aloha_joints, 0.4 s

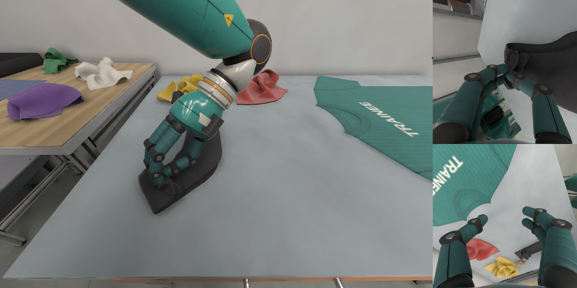R joints 68 86 -54 109 97 -91 -105, 411 -360 359, 0 1 -100, -82 58 1, 60, tips 0 -39 146, 12 38 147, -12 38 147. L joints 94 12 -106 68 -68 104 15, 341 83 203, -42 61 -67, 37 -55 -74, 0, tips 0 10 144, 12 -2 146, -12 -3 146. Torso joints 486. Base. Head -3 43. Camera 191 -4 404, 73 -4 -68, -5 -100 0
[1.643, 0.205, -1.850, 1.192, -1.183, 1.819, 0.268, 0.00, 0.000, 0.010, 0.144, 0.012, -0.002, 0.146, -0.012, -0.003, 0.146, 1.192, 1.504, -0.938, 1.896, 1.700, -1.589, -1.840, 0.47, 0.000, -0.039, 0.146, 0.012, 0.038, 0.147, -0.012, 0.038, 0.147, 0.486, 0.000, 0.000, 0.000, -0.050, 0.751]

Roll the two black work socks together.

[1.658, 0.280, -1.820, 1.318, -1.227, 1.699, 0.317, 0.00, 0.000, -0.014, 0.130, 0.012, 0.016, 0.135, -0.012, 0.017, 0.135, 1.192, 1.504, -0.938, 1.896, 1.699, -1.589, -1.840, 0.48, 0.000, -0.039, 0.146, 0.012, 0.038, 0.147, -0.012, 0.038, 0.147, 0.486, 0.000, 0.000, 0.000, -0.049, 0.751]
